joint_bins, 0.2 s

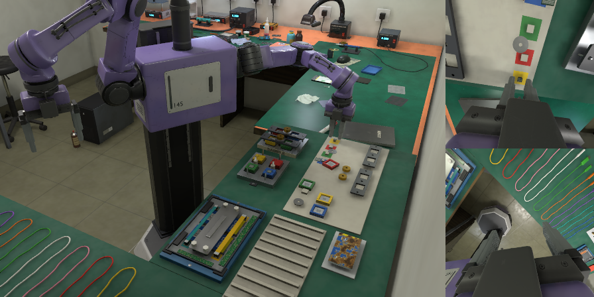R joints 165 -15 -51 105 49 -93 -27, 365 -459 1090, 0 0 -100, 0 -100 0, 94. L joints 116 109 64 124 -59 -115 -2, 341 461 837, 0 0 -100, -84 -55 0, 22. Torso joints 655. Base. Camera 1260 -489 1563, -75 40 -53, 47 88 -1

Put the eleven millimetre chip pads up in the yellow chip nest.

128 128 128 128 128 128 128 255 128 128 125 127 123 133 124 60 128 128 128 128
